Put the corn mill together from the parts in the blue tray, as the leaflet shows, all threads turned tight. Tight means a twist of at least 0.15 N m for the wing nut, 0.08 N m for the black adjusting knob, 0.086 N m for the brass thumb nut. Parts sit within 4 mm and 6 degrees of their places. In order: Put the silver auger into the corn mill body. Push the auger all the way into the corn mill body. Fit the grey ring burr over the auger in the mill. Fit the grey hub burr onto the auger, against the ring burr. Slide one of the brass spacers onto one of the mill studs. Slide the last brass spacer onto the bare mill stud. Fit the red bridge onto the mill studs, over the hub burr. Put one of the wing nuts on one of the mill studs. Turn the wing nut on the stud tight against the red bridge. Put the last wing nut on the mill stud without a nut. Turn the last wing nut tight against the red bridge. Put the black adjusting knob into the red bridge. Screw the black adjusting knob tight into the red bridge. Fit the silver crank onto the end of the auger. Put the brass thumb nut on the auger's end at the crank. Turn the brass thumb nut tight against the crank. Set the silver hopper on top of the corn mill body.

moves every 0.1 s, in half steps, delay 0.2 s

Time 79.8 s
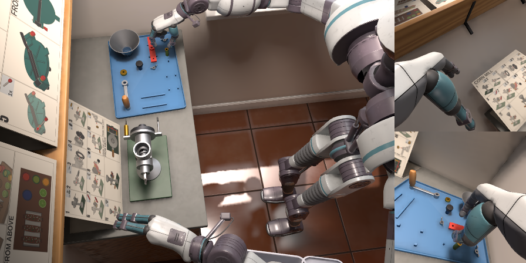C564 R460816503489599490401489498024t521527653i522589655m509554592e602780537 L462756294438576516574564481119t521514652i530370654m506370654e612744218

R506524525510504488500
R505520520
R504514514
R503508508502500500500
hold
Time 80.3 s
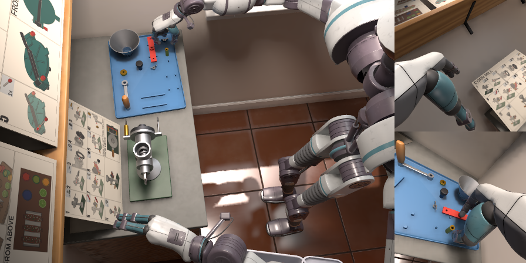C564 R462822510500600499400500501024t521527653i522589655m509554592e600778538 L462756294438576516574564481119t521514652i530370654m506370654e612744218

hold
hold
R500504498t500503500i500496500
R499512496t500505500i500495500
R499520494i501494500
R499528492t500504500i501494500
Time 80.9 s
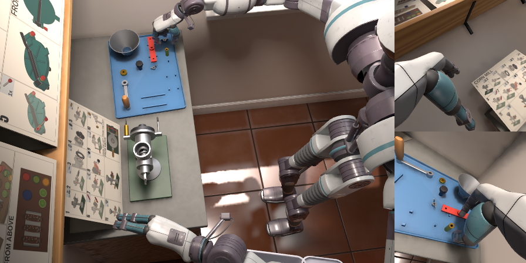C564 R463824511500600500400500502020t521529653i522586655m509554592e600779538 L462756294438576516574564481119t521514652i530370654m506370654e612744218

R499530494t500504500i501494500
R499532496t500504500i500495500
R500528498t500504500i501495500
R502524500t500504500i501495500
R500516500t500504500i501495500
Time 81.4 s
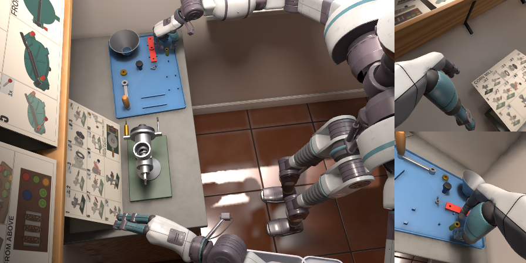C564 R462831509500600500400500502010t522535653i524578655m509554592e600782535 L462756294438576516574564481119t521514652i530370654m506370654e612744218

R500512500t500504500i500495500
Rt500504500i500495500
Rt500504500i500499500
Rt500503499i501495498
Rt501509497i502489496m500500497
